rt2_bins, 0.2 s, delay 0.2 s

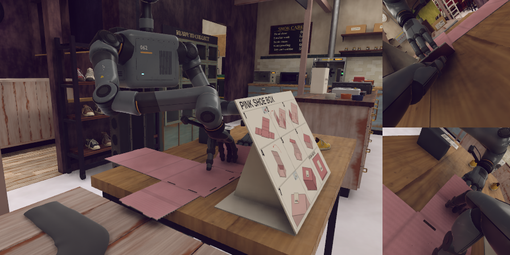R 560 -52 820, 1 -2 -100, -22 97 -2, 96, tips 17 -13 122, 29 106 123, 6 107 123, -18 107 121. L 540 132 775, 4 -20 -98, -24 95 -20, 24, tips 58 -103 74, 33 -139 101, 6 -148 107, -22 -143 98. Base. Camera 1129 -695 1119, -72 66 -20, 67 74 1

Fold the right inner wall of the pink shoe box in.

0 128 128 128 128 128 128 0 128 128 128 128 128 128 128 127 128 128 128 128 128 128 128 128 128 128 187 128 128 128 128 128 128 128 127 126 128 128 128 128 128 128
